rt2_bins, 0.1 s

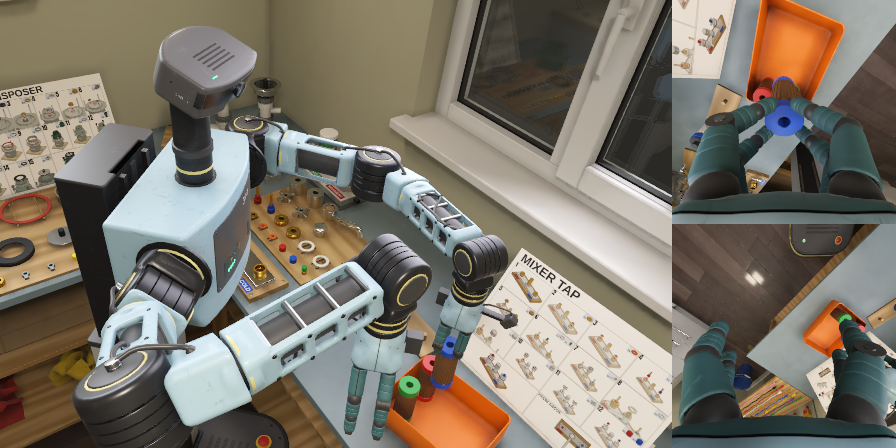R 403 -271 400, 0 0 -100, 0 100 0, 112, tips 19 -66 131, 19 66 131, -19 66 131, -19 -66 131. L 546 -34 244, 0 0 -100, -30 -95 0, 12, tips 19 14 128, 19 -14 129, -19 -20 130, -19 21 131. Base. Camera 386 -749 1061, -9 77 -63, 98 17 8

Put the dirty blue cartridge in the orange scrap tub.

0 128 128 128 128 128 128 0 128 128 128 128 128 128 128 128 128 128 128 128 128 128 128 128 128 128 255 128 128 128 128 128 128 128 128 128 128 128 128 134 122 128
